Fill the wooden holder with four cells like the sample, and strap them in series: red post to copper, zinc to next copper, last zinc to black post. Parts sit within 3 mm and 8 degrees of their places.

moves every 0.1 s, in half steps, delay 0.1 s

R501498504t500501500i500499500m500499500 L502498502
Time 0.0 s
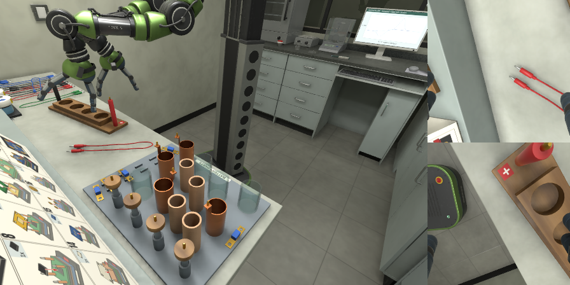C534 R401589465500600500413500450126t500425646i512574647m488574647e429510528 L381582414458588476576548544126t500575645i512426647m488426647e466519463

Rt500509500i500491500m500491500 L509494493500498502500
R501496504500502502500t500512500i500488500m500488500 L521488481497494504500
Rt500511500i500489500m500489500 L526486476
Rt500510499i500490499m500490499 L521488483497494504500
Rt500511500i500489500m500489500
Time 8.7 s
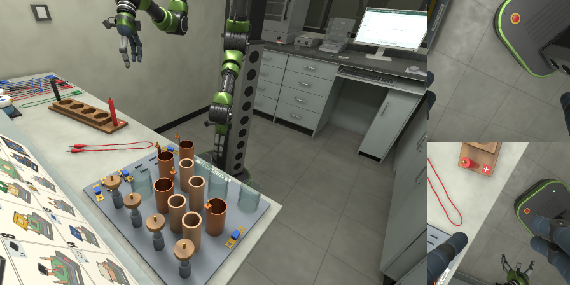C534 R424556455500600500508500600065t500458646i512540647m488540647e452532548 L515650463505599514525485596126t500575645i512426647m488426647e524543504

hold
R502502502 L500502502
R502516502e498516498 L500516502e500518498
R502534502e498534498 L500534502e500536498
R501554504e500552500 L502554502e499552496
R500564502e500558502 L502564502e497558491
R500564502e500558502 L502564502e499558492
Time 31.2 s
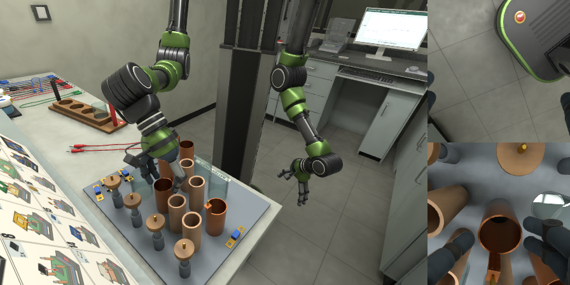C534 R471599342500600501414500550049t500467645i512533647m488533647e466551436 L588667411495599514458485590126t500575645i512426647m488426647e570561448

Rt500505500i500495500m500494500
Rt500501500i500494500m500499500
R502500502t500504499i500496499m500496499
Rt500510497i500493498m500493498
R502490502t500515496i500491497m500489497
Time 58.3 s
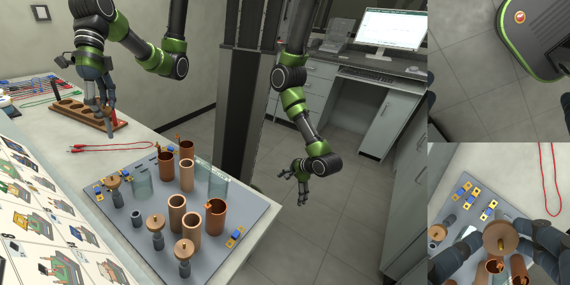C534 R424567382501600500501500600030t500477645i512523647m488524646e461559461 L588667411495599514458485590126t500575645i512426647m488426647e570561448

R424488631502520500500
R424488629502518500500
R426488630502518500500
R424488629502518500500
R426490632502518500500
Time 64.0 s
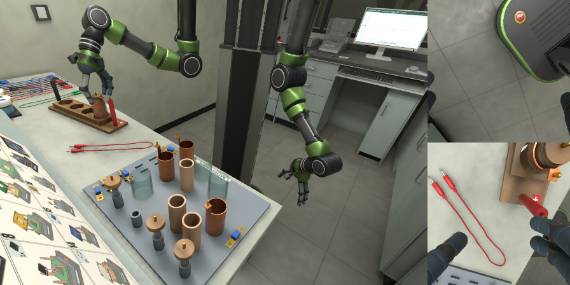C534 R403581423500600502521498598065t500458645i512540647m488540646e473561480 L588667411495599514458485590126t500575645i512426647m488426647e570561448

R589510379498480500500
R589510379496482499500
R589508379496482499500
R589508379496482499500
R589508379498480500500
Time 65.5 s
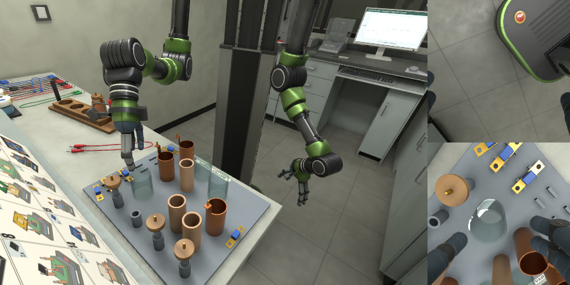C534 R451590355500600501485499599065t500458645i512540647m488540646e465558455 L588667411495599514458485590126t500575645i512426647m488426647e570561448

R510532489
R502518498
hold
hold
hold
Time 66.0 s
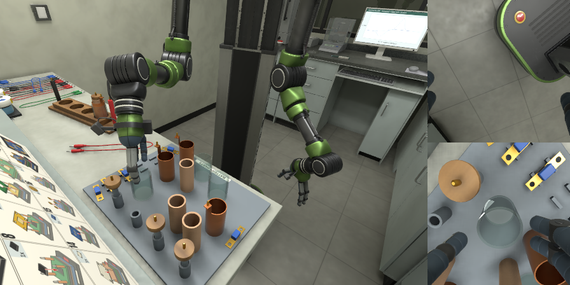C534 R453596353500600500483500599065t500458645i512540647m488540646e466558453 L588667411495599514458485590126t500575645i512426647m488426647e570561448

hold
R500516502
R500532502t500504500i500496500m500496500
R501542504t500505500i500495500m500495500
R501540504t500505500m500495500
R502528502t500505500i500495500m500495500
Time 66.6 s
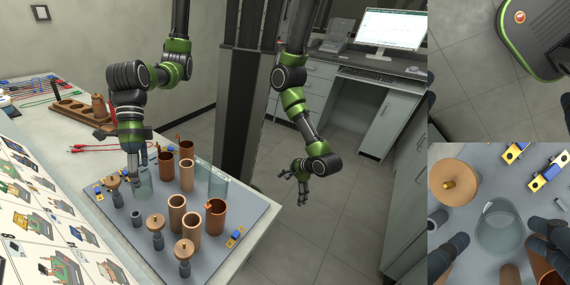C534 R453601353500600500483500599057t500462645i512537647m488536646e466558454 L588667411495599514458485590126t500575645i512426647m488426647e570561448

R500516502t500505500i500495500m500495500
Rt500505500i500495500m500495500
Rt500501500i500495500m500501500
Rt500503499i500498499m500498499
Rt500509498i500494499m500494499
R500490502t500514497i500491498m500490498
R500474502t500514497i500490498m500490499
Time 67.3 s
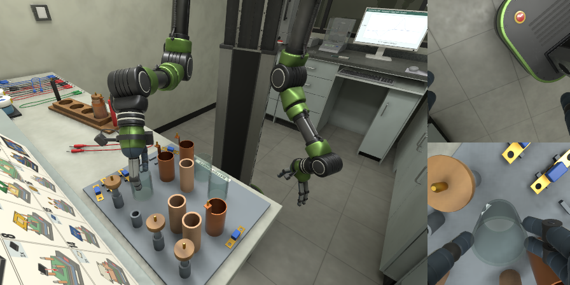C534 R453603353500600500483500599050t500466645i512533647m488534646e466558454 L588667411495599514458485590126t500575645i512426647m488426647e570561448

R494450509i500489498m500489498
R484426524500502500500
R464416547500504500500
R443424574500508500500
R426440593500508500500
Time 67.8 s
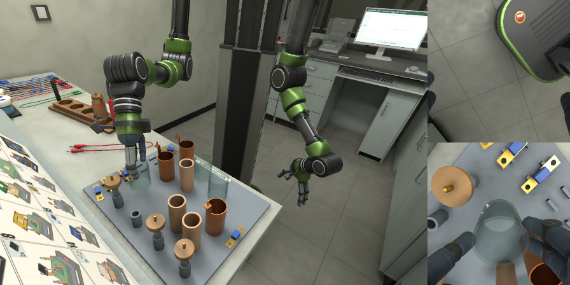C534 R451594355500600500484500599049t500467645i512532647m488533646e466558455 L588667411495599514458485590126t500575645i512426647m488426647e570561448

R416454606500510500500
R411462611502510500500
R410466613502510500500
R410468613502510500500
R412468613502510500500
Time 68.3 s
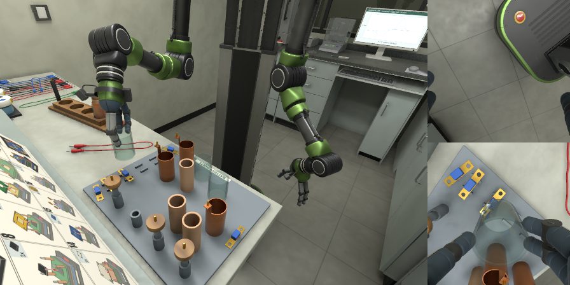C534 R433584377500600500491500600049t500467645i512532647m488533646e466561468 L588667411495599514458485590126t500575645i512426647m488426647e570561448

R412470613502510500500
R412470613502510500500
R410470613500510500500
R410470613500510500500
R410468613500510502500
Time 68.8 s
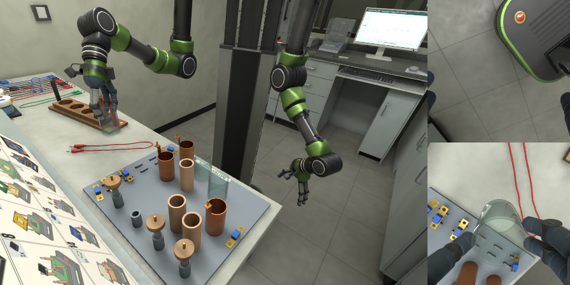C534 R416578399501600500498500600049t500467645i512532647m488533646e467561474 L588667411495599514458485590126t500575645i512426647m488426647e570561448

R411468611502510502500
R411468611502510502500
R411468611502510500500
R410468613502510500500
R410468613502510500500
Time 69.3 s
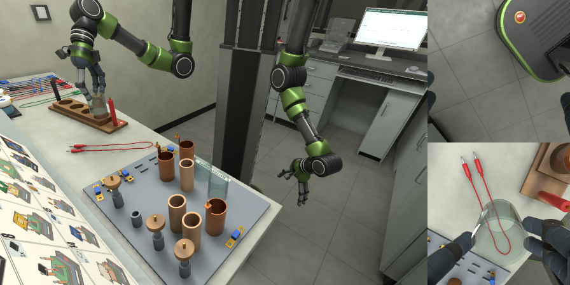C534 R400572419500600500504500600049t500467645i512532647m488533646e464561475 L588667411495599514458485590126t500575645i512426647m488426647e570561448

R410470613502512500500
R412470613502512500500
R412474615502510500500
R412480615502510502500
R415498610500510502500
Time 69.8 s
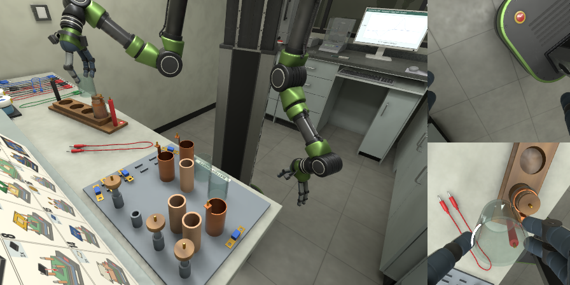C534 R382567441500600500512500599049t500467645i512532647m488533646e453560474 L588667411495599514458485590126t500575645i512426647m488426647e570561448

R423522601500510502500
R438552583
R456584560502506500500
R474602536
R489610516
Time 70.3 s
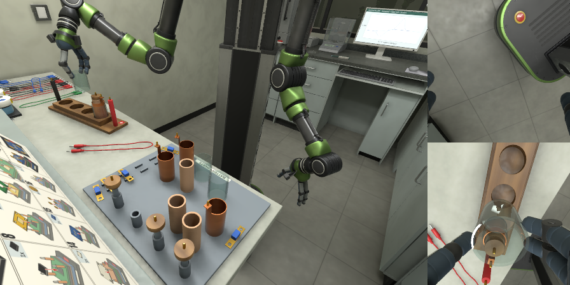C534 R366575461500600500518500598049t500467645i512532647m488533646e447558478 L588667411495599514458485590126t500575645i512426647m488426647e570561448

R499598508
R502576502
R504550503
R502526500
hold
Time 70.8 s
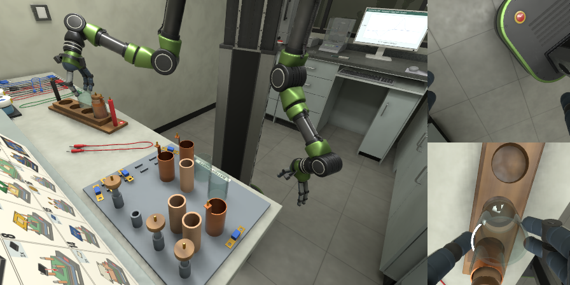C534 R366592462500600501518499598049t500467645i512532647m488533646e452559478 L588667411495599514458485590126t500575645i512426647m488426647e570561448

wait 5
R504496501
hold
hold
hold
R502508500
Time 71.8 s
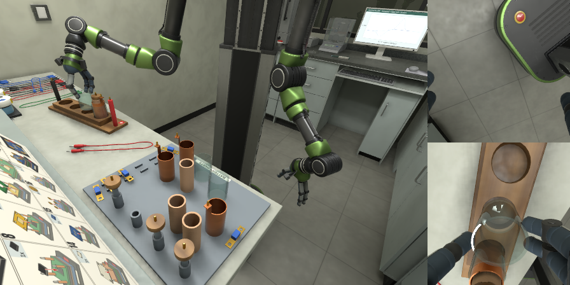C534 R366592462500600501518499598049t500467645i512532647m488533646e452559478 L588667411495599514458485590126t500575645i512426647m488426647e570561448

R502518500502500500500
R502530500
R502534500
R502536500
R502534500
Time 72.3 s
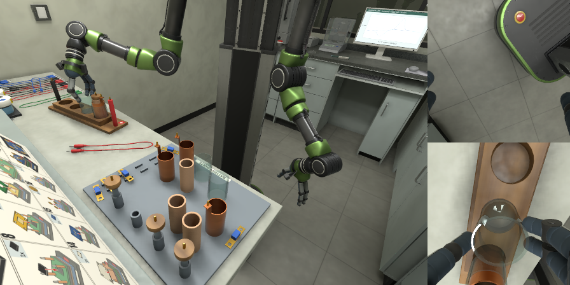C534 R366598462500600501518499598049t500467645i512532647m488533646e453560478 L588667411495599514458485590126t500575645i512426647m488426647e570561448

R502524502
hold
R502504502
hold
hold
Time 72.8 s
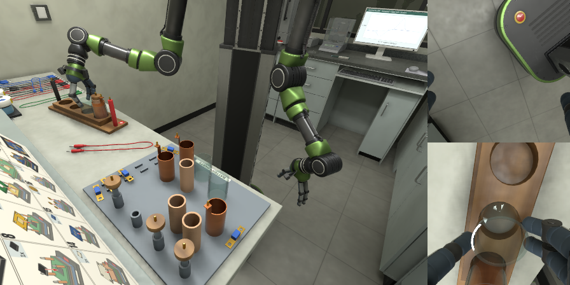C534 R366601462500600501518499598049t500467645i512532647m488533646e454560478 L588667411495599514458485590126t500575645i512426647m488426647e570561448

hold
Rt500506499i500494499m500494499
R502500500t500501500i500499500m500499500
Rt500498500i500502500m500502500
Rt500497500i500503500m500503500
Rt500496500i500504500m500504500
Rt500494500i500506500m500506500
Rm500504500
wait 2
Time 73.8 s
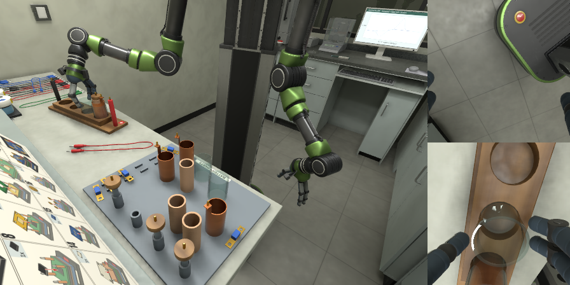C534 R366601461500600501518499598063t500460645i512540647m488540646e454560478 L588667411495599514458485590126t500575645i512426647m488426647e570561448

R502482502
R504462501t500503500i500497500m500497500
R515432492500498500500t500504500
R531412483500494500500t500503500
R558408465500490500500t500504500i500496500m500496500
R583420449498486500500t500500501i500499500m500499500
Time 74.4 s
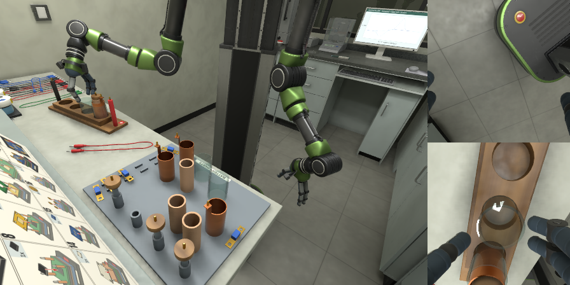C534 R368591460500600502517499599058t500462645i512537647m488537646e455560478 L588667411495599514458485590126t500575645i512426647m488426647e570561448

R604442436498482498500
R617462428498480498500
R622476425500478498500
R624484425500478500500
R624488425498478500500
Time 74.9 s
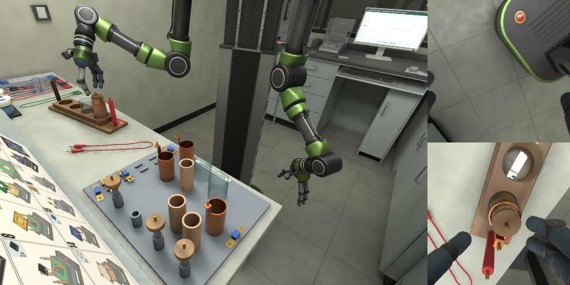C534 R386582448500600501506499600057t500462646i512536647m488536646e465561477 L588667411495599514458485590126t500575645i512426647m488426647e570561448

R624490425498478498500
R624490423498480498500
R624490423498480498500
R624490423498480500500
R624490423498478500500
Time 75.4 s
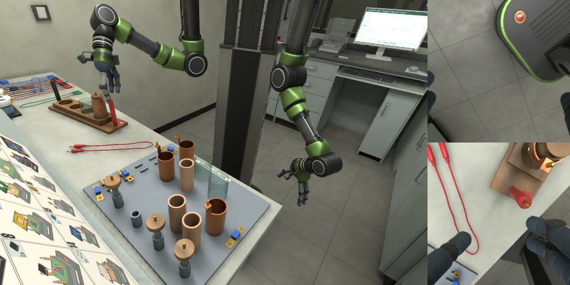C534 R411580433500600502491498600057t500462646i512536647m488536646e480561482 L588667411495599514458485590126t500575645i512426647m488426647e570561448

R624490425498478500500
R622490423498478498500
R622490423498478498500
R622490423498478498500
R624490423498478498500
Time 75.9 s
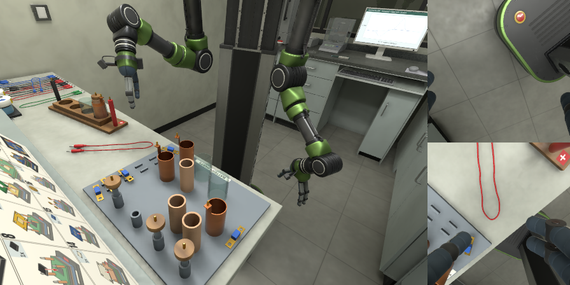C534 R437578415499600501475498597057t500462646i512536647m488536646e481560492 L588667411495599514458485590126t500575645i512426647m488426647e570561448

R624490421498480498500
R624492421498480498500
R622492421498478498500
R622494421496478499500
R620498422496478499500
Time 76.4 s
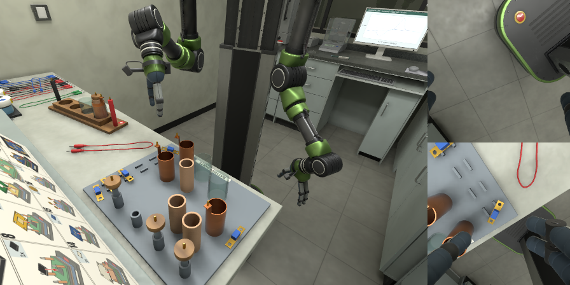C534 R459576402499600501463499593057t500462646i512536647m488536646e474560490 L588667411495599514458485590126t500575645i512426647m488426647e570561448

R608516433498482498500
R588534444498486498500
R559544463500490498500
R534544479
R515530492
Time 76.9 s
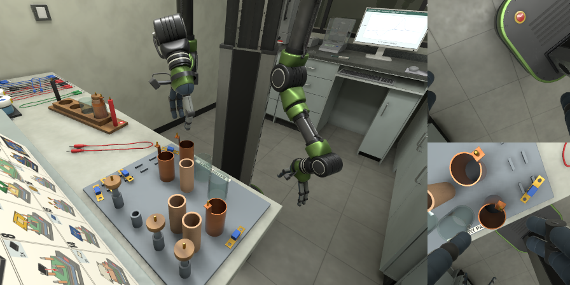C534 R479580388499600501452499588057t500462646i512536647m488536646e470561481 L588667411495599514458485590126t500575645i512426647m488426647e570561448

hold
R500506500498500500500
hold
R500500502
hold
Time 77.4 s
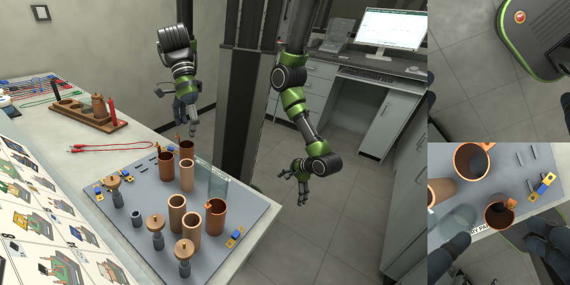C534 R481584387500600500451500587057t500462646i512536647m488536646e470561482 L588667411495599514458485590126t500575645i512426647m488426647e570561448

R500504502
R500516502
R500534500
R500554500
R500564502
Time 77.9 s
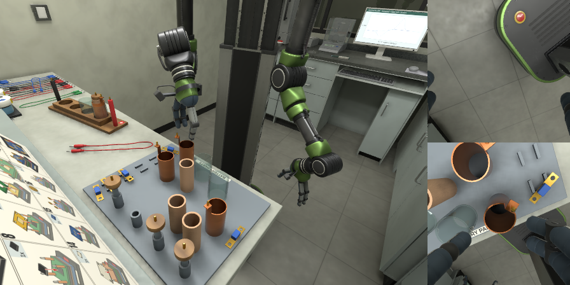C534 R481587387500600500451500587057t500462646i512536647m488536646e470561483 L588667411495599514458485590126t500575645i512426647m488426647e570561448

R499566504
R499558504t500505500i500495500m500495500
R500544502
R500530502t500505500i500495500
Rt500506500i500495500m500495500
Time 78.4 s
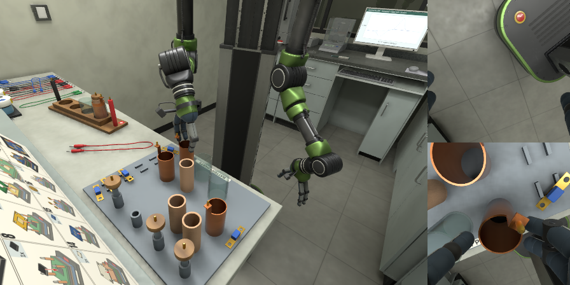C534 R481598387500600500451500587050t500466646i512533647m488533646e470561486 L588667411495599514458485590126t500575645i512426647m488426647e570561448

Rt500506500i500495500m500495500
Rt500506500i500495500m500495500
Rt500501499i500494500m500501500
Rt500506498i500497499m500497499
Rt500511497i500493498m500493499
Rt500516496i500491497m500490498
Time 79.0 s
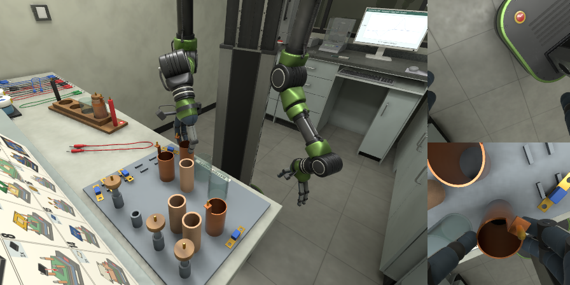C534 R481600387500600500451500587042t500471646i512529647m488530646e470561487 L588667411495599514458485590126t500575645i512426647m488426647e570561448

R500500502t500514496i500490497m500490498
Ri500489497
hold
Rm500489498
hold
hold
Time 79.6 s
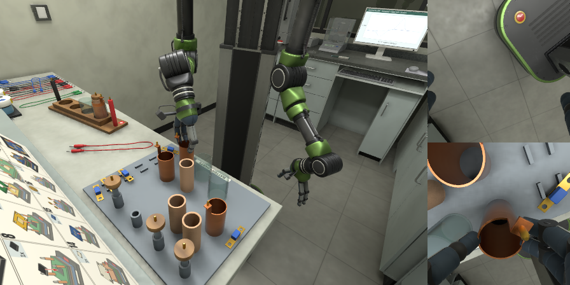C534 R481600387500600500451500587040t500472645i512529646m488529646e470561487 L588667411495599514458485590126t500575645i512426647m488426647e570561448

R500484502
R497462504
R489428504498498500500
R479402507496494499500
R453392513492486501500
R426396520488476502500
